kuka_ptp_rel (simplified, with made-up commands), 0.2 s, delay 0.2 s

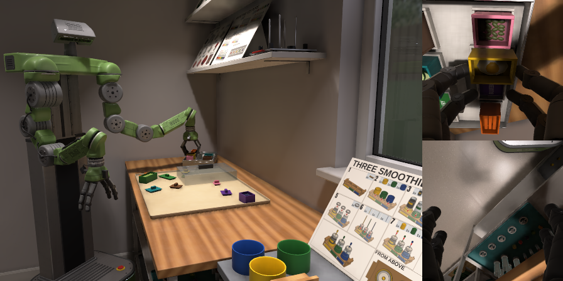R joints 6 -34 65 82 118 150 22, 399 -229 37, 0 0 -100, 0 100 0, 126, tips 18 -74 147, 18 74 147, -18 74 147, -18 -74 147. L joints 55 3 52 58 117 138 90, 325 622 75, -8 18 -98, -93 -36 1, 52, tips 19 33 147, 18 -35 147, -18 -27 146, -18 27 146. Torso joints 638. Base. Camera 1370 -1128 480, -45 88 -16, 89 46 -1

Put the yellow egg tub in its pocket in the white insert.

L: PTP_REL {A1 0.08, A2 0.12, A3 -0.05, A4 -0.10, A5 0.05, A6 -0.05, A7 -0.04}
L: GRIP(35.8)
L: SET_thumb({thumb_x 0.0, thumb_y -4.0, thumb_z -1.0})
L: SET_index({index_x 0.0, index_y 3.6, index_z -2.1})
L: SET_middle({middle_x 0.0, middle_y 4.0, middle_z -1.8})
L: SET_ring({ring_x 0.0, ring_y -4.1, ring_z -1.9})
